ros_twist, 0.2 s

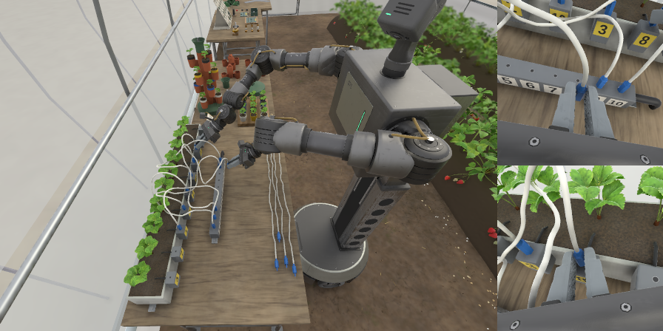R 731 -193 127, 75 33 -58, 40 -92 0, 12. L 569 -72 108, 82 -2 -58, -2 -100 0, 12. Base. Camera 474 627 884, 1 -66 -75, -100 3 -4

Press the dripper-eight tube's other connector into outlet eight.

right_twist: {linear: {x: -0.003, y: -0.002, z: -0.030}, angular: {x: -0.04, y: 0.06, z: -0.01}}
right_gripper: {position: 0.000}
left_twist: {linear: {x: 0.003, y: -0.005, z: -0.055}, angular: {x: 0.00, y: 0.00, z: 0.00}}
left_gripper: {position: 0.000}
cmd_vel: {linear: {x: 0.000, y: 0.000}, angular: {z: 0.00}}
